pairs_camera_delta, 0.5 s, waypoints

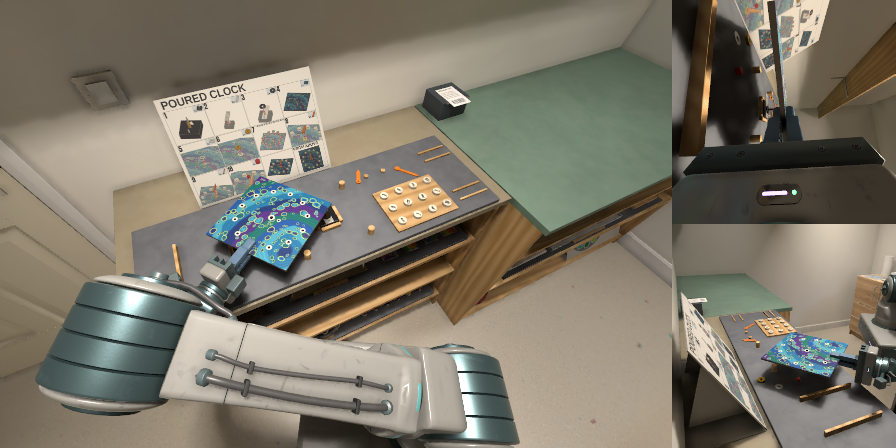R -196 50 698, 44 -70 56, 1 -62 -79, 6. Base. Camera 697, 0 -59 -80

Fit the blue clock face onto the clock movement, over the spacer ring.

position x=+59 y=-60 z=+45 rotation rx=-5.0 ry=+12.9 rz=+24.6 grip=-6 | base forward=+0 left=+0 turn_left=+0.0
